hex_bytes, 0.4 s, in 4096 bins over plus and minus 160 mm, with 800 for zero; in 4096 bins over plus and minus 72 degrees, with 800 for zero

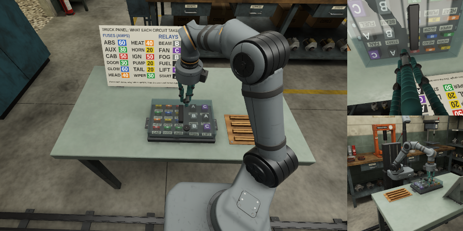R 56 561 497, 0 100 0, -81 0 -59, 24. Base. Head 2 54. Camera 647, 0 81 59, 100 0 0

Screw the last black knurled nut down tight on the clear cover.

8008007F68077F5937E26800800800800800
